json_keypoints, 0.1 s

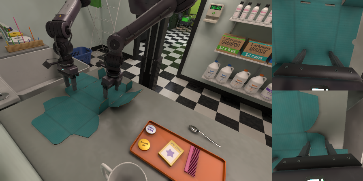R 605 -149 24, 11 8 -99, -1 -100 -8, 51. L 500 47 16, 0 -14 -99, -100 1 0, 80. Base. Camera 914 423 475, -69 -37 -62, -53 84 9
{"right": {"points": [591.8, -158.3, 142.9, 605.7, -113.8, 26.8, 605.1, -184.5, 21.2]}, "left": {"points": [499.7, 62.8, 134.6, 449.6, 47.1, 15.7, 549.4, 45.9, 15.8]}, "base": [0.0, 0.0, 0.000]}

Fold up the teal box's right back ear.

{"right": {"points": [593.3, -150.7, 157.1, 606.9, -105.2, 41.5, 606.4, -174.9, 35.2]}, "left": {"points": [499.3, 64.0, 119.9, 449.0, 47.3, 1.2, 549.0, 46.1, 1.1]}, "base": [0.0, 0.1, 0.000]}
